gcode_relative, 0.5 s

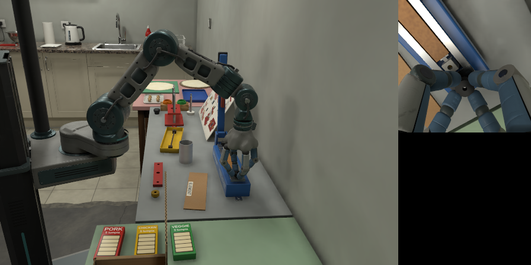R 509 -339 86, 0 0 -100, -22 -97 0, 21, tips 0 -20 157, 20 0 157, 0 20 158, -20 0 157. Base. Camera -41 -1092 608, 43 82 -39, 89 -45 3

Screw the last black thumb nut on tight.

G91 G1 X-0.6 Y-0.5 Z-0.2 A-0.1 B0.2 C-60.9 S6.5
